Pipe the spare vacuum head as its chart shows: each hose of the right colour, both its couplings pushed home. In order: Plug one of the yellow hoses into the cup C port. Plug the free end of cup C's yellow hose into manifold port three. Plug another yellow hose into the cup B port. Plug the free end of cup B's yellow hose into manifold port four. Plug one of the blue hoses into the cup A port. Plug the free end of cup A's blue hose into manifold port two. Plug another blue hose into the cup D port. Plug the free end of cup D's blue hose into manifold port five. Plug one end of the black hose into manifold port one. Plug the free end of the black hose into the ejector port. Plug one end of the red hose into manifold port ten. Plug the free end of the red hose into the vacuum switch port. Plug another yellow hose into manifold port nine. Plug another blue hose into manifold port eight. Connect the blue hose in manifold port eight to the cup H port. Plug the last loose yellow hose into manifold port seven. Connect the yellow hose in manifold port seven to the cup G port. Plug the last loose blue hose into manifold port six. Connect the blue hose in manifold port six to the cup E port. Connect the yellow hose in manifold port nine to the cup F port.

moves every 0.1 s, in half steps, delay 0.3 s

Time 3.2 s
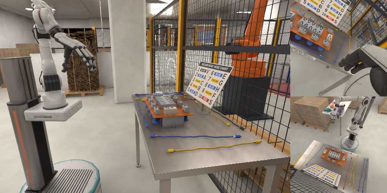C516 R411529491500600500600500496136t521485675i530648677m506649678r482650673l460647646e323473574

hold
Ri499500500m500498500
Ri497500500m500473498r500485502l500497502
Ri494500500m501437479r501441491l502469509
Ri493500499m502424446r502417458l509424494
Rm503446440r503431425l510415454
Rm502478458r502470436l506447436
Rm501495484l501486452
Rm500499491r501500492l500500482
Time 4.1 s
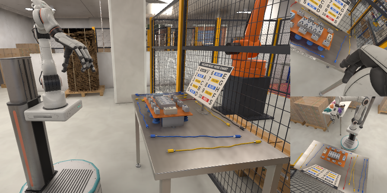C516 R411529491500600500600500496103t521484675i523645677m507572638r484572645l466586649e323473574

R500500500i500501500m500500494r501500497l501502492
R495504490498504502500t500506501i500496500
R489510475497512506500t500511501i500490500
R477520450493522511500t500513501i500488500
R466528423487532515500t500513500i500489500
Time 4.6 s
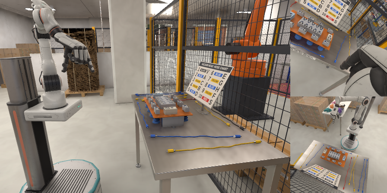C516 R411529490500600500600500495097t521485675i522643678m509562607r486557595l470555587e323473574

R456528402480540518500t499512500i499488500
R448524385474546519500t499512500i499488500
R447514377467548515500t500512500i500489500
R449504371463546512500t500511500i500489495
R455488372458542506500t501510499i501488488
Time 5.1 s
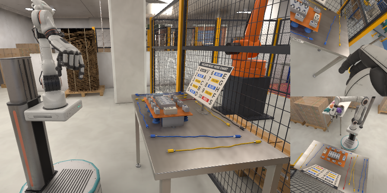C516 R403535474488599493595510472069t521503677i522626678m509562606r486557594l470556585e325472571

R461476369452538503500t500509494i501488480
R477464378449528497500t500510486i502490484
R494456386449518493500t501508485i502490492
R515452392449506489500t500503491i501497498
R545452405448488487500t502506491i501496500
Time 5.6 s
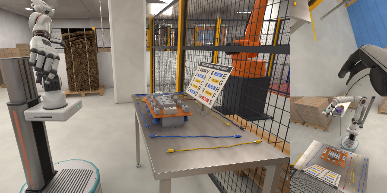C516 R388534434472591469572499431038t522523673i522602661m509562606r486557594l470556585e330471563

R574456422449470491500t502511494i500497500
R601464445450450499500t500504500i501495498m500500499r500500499l500500499
R620476470454438503500t499497500i500498499r499500500
R622490498462434500500t500499498
R617506526477434494500
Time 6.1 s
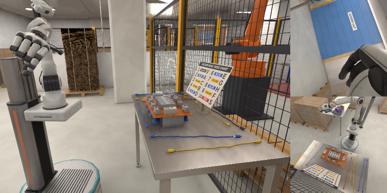C516 R401521406485572432575464445021t524536656i524594657m509561606r486557594l470556585e335471555

R604534558497436492500t501503498m500500501
R588558577516442494500t501504499i500499500
R565574588528448499500t501511497i501492497m500500497r500501497l501500498
R544584594535454506500t500501500i500500501m500501500r501500500l501500500
R524590598539458512500t500505499i500496499m500501498r500500498l501500499
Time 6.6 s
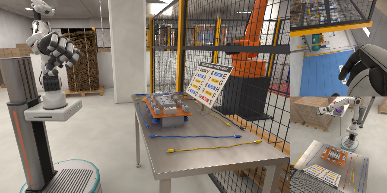C516 R434524411529557423589455501020t524536654i524593656m509561605r485557594l469556584e339472545

R508592600542462518500t500498502i499504502m500500502r500500502l500500501
R490590598544466522500t500499501r500500501l500500501
R474590597545470528500m500500502
R457584595545474532500i500501500
R443580592544478538500
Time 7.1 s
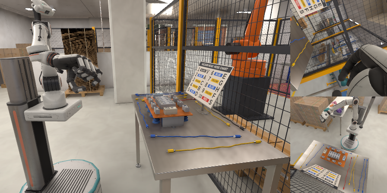C516 R443545436545577456589459520012t524542654i525590656m509562604r486557593l470556584e341472540

R430574584542480542500
R422570578541484544500
R422556566535488543500
R427542554528490539500
R445526536521494530500
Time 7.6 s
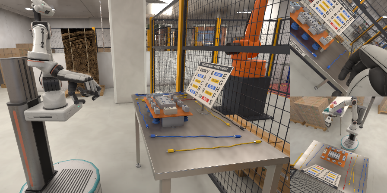C516 R427571465520598503594480529016t524540655i524593657m509562605r486557594l470556585e344474534

R466514522512496519500
R483504512505496510500
R494500505502498504500
hold
hold
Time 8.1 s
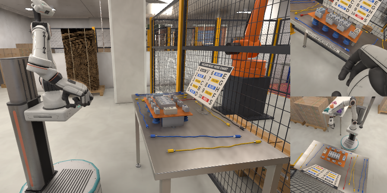C516 R411580477493597522595499532016t524540655i524593657m509562605r486557594l470556585e345475532

R500496502
R500484502e500486500
R500466502e500468500
R500454502e500458500
R498456502e500458500
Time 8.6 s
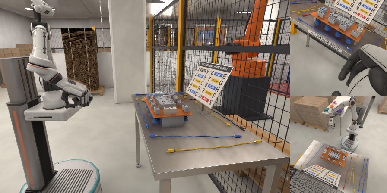C516 R410579477492597523594500533016t524540655i524593657m509562605r486557594l470556585e346474531

R498460500e500458498
R500476500e502470496
hold
hold
R498498502
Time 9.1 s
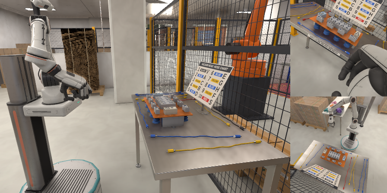C516 R410568477492597523594500533016t524540655i524593657m509562605r486557594l470556585e346463531

hold
hold
B502499501
B507497504
B516493508
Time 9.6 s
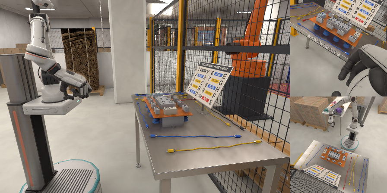C516 R410568477492597523594500533016t524540655i524593657m509562605r486557594l470556585e346463531

B525489513
B534486518
B541483522
B548480526
B554478529
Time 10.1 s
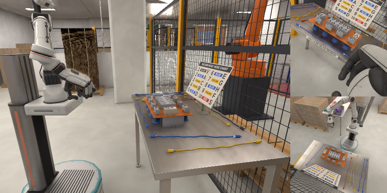C516 R421568476492597523593499536016t524540655i524593657m509562605r486557594l470556585e357463527

B558476531
B561475533
B563475534
B563475534
B563474534
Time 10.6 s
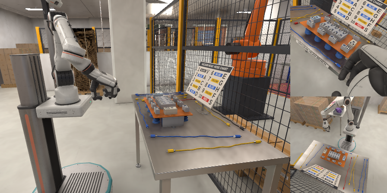C516 R457568475489597522589500545016t524540655i524593657m509562605r486557594l470556585e389463519

B560475532
B556477530
B553478529
B548480526
B540483522
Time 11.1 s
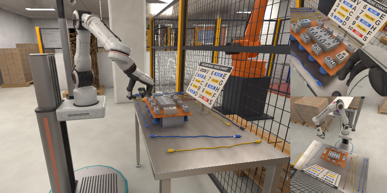C516 R500568478486597520583500556016t524540655i524593657m509562605r486557594l470556585e426463513

B532487517
B523490512
B515494508
hold
hold
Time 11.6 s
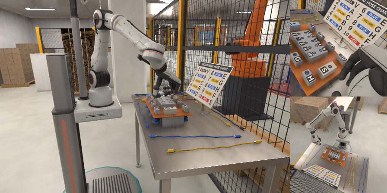C516 R528568484484597519578500563016t524540655i524593657m509562605r486557594l470556585e449463513

hold
hold
hold
R520504503500502500500
R543508503500506500500
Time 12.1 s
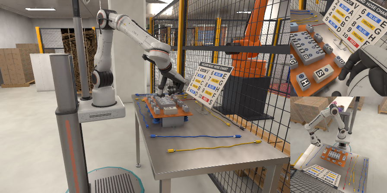C516 R530568485485597519577500564016t524540655i524593657m509562605r486557594l470556585e451463513

R571514506498508499500
R591518507499510498500
R605522509499514498500
R611524508499516498500
R613524511497516495500
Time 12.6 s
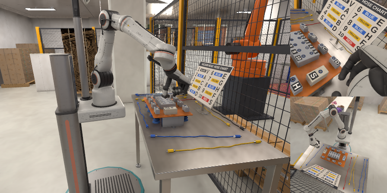C516 R542570486485597519580500560016t524540655i524593657m509562605r486557594l470556585e459466509

R617524512496516493500
R612524513496516493500
R614528513496518493500
R612530513496518493500
R612530513496518491500
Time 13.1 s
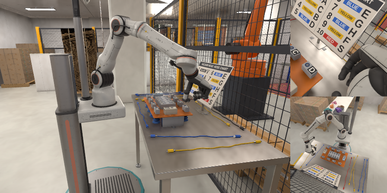C516 R573578488488597519587501549016t524540655i524593657m509562605r486557594l470556585e476476505

R610532514496518491500
R610536514496518491500
R608542516496518493500
R601548516496520493500
R586556518498520493500
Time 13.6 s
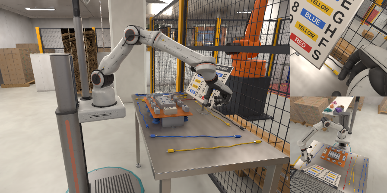C516 R604587491494598518594500535016t524540655i524593657m509562605r486557594l470556585e493490504

R570562518499518496500
R544556514498514499500
R522540510498508499500
R507518504
R500504500499502498500
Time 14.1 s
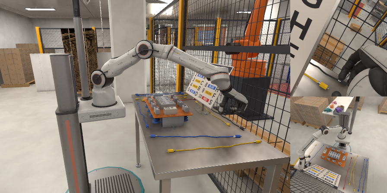C516 R626601495497598518598499521016t524540655i524593657m509562605r486557594l470556585e505506505

hold
hold
hold
hold
R497496503
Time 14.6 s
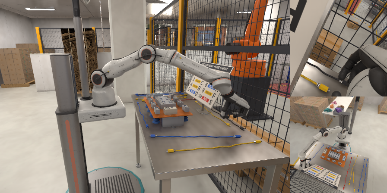C516 R629607496497598517599500517016t524540655i524593657m509562605r486557594l470556585e507510506

R495494503
hold
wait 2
R499514510500502500500
R499532518500504500500
R498544524500504500500
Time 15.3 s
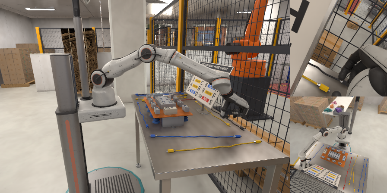C516 R629607496497598517599500517016t524540655i524593657m509562605r486557594l470556585e507509506

R498544522
R499540518
R498534514
R497528510
R496522507
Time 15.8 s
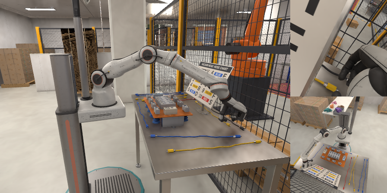C516 R629616501497598518599500515016t524540655i524593657m509562605r486557594l470556585e508511507

hold
R498500501
hold
R498498501500502500500
hold
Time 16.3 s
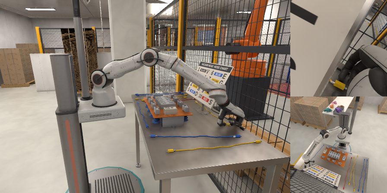C516 R629623503497598517599500515016t524540654i524593657m509562605r486557594l470556585e510514508

hold
R498500501
R498502501
hold
hold
Rt500505500i500495500
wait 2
Ri500495500
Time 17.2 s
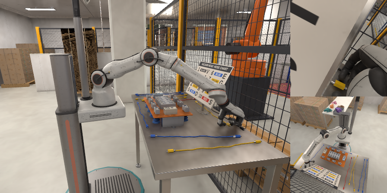C516 R629623503498598517599500514016t524540654i524593656m509562605r486557594l470556585e510514508

Rt500501500
Rt500501500i500495500
Rt500503500i500495500
Rt500503500
Rt500504500i500495500
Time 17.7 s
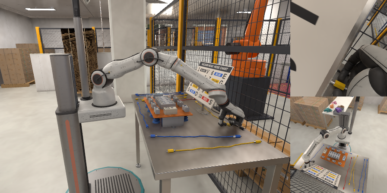C516 R629623503498598517599500514007t524545654i525586656m509562605r486557594l470556585e510514508

Rt500503500i500495500
Rt500499500i500499500
Rt501502499i501497498m500500499r500500499l500500499
Rt501504499i501496498m500500496r500501496l500501497
Rm500499495r500500496l501500496
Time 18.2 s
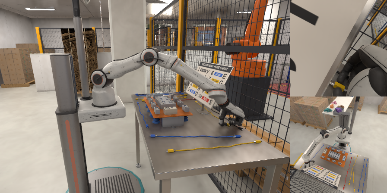C516 R629623503498598518599500514002t524549655i525582657m509562605r486557594l470556585e510514508

Rm500500495r500500496l501501496
Rt500503499m500500496r500500496l501501497
Rm500501496l500501497
Rm500501497r499501497
hold
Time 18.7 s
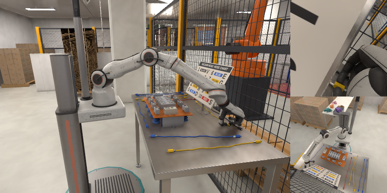C516 R629623503498598518599500514001t525549654i526581657m509561600r486557589l470556580e510514508

R498498501i500496498m500500501r500501500
R498492501m500500502r500500502l501499501
R498484501m500500503l501499502
R498478501r500500502
R493468496501504498500m500500502l500500502
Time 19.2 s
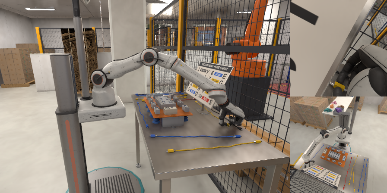C516 R629623503498598518599500514001t524549654i526581656m509562597r486558586l469557578e510514508

R485460488502510494500r500500501
R472454472503516490500
R456458455504520493500
R445466442503520495500
R438476438501520496500
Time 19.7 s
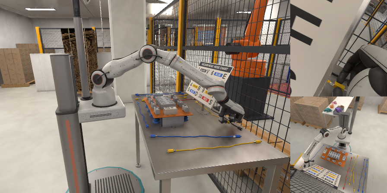C516 R628615501502598518600497509001t524549654i526581656m509562600r486558589l469556581e505504508

R436484438501520498500t500503499i500496499
R435488440498518499500t501504499i501496499
R435490440498516499500t501505498i501495498l501500499
R433492441498516501500t500506497i501494497r500500499
R432496445499516502500t500507497i501493497m500500499
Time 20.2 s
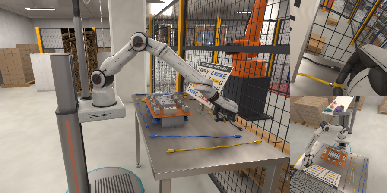C516 R613608485511598519599491489000t524550654i526580656m509562600r486558589l469556581e493490505

R429498446499518502500r500501499
R428498450497518503500t501507497i502492496l500500499
R428498452497518503500t501508497i502491496m500500499r500501499
R424500458499518504500
R419504460499518504500t501510496i502490495m500500499r499500499
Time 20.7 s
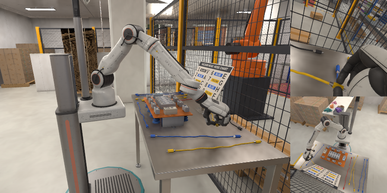C516 R595607469514598516596491472000t525551654i526579657m509562599r486558588l470556580e482482502

R419506462499520504500
R420508467501520504500t501511495i502489493m500500498r500500498l501501499
R417514470500522506500
R418522474502524507500
R431532480504524507500t501512494i501487492m500500499l500500499
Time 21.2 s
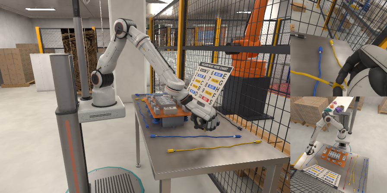C516 R575607457515598512589492455000t525551655i527579657m509562598r486558587l469556579e472475502

R450542487506524508500
R470546494504518507500t501513494i502486492r499501499l500500499
R487540501t502514494m500501499r499501498
R499526502499502502500
R502518501t502515493i503485491m500500498l501501499
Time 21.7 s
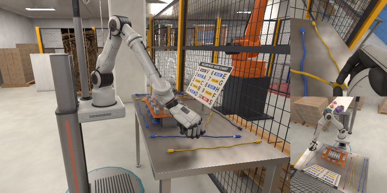C516 R557615451512598513577499436000t525551654i526579657m509562595r486558585l469557577e470474501

R500512500t502514494i503486492m500500497r500501497l501501497
Rt501510495i502489493m500500496
Rt501511495i502488493m500501497r500501497l500501497
Rt502514493i503486491m500501498r500501498
Rt502513494i503486492m500501498r500502498
